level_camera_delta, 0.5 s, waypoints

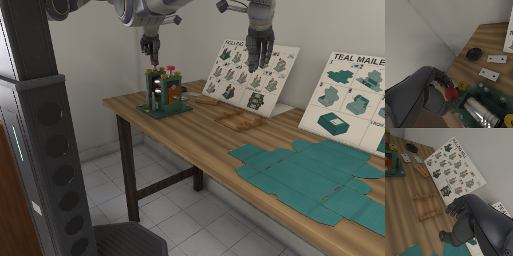R 184 165 833, 0 100 0, 27 0 96, 44, tips 15 17 124, 22 76 126, 4 76 126, -13 76 121, -27 78 109. L -158 213 1162, 0 100 0, 23 0 -97, 25, tips 15 -27 124, 24 -66 125, 6 -67 125, -10 -40 64, -21 -40 58. Base. Camera 411, 0 41 91, 100 0 0

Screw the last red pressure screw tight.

R500500500t500500500i500501500m500500500l500500500 L500499500500523500484t501486496i499508498m500508498r500500495l501499497 B500500500
